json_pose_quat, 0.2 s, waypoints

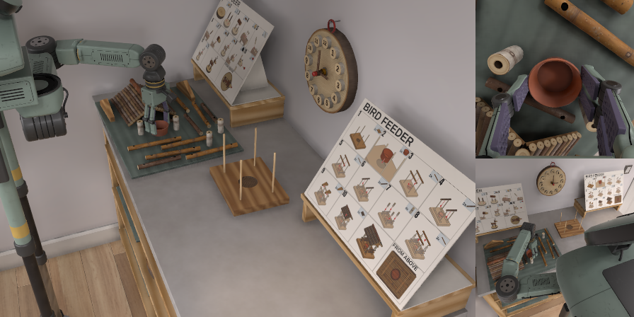R 587 181 42, 0 0 -100, -86 -50 0, 64. Base. Camera 233 -1357 982, 32 76 -57, 92 -38 1
{"arm": {"position": [0.587, 0.181, 0.042], "rotation": [0.002, -0.867, 0.499, -0.001], "gripper": 0.064}, "base": [0.000, 0.000, 0.000]}

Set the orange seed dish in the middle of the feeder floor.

{"arm": {"position": [0.587, 0.181, 0.046], "gripper": 0.059}}
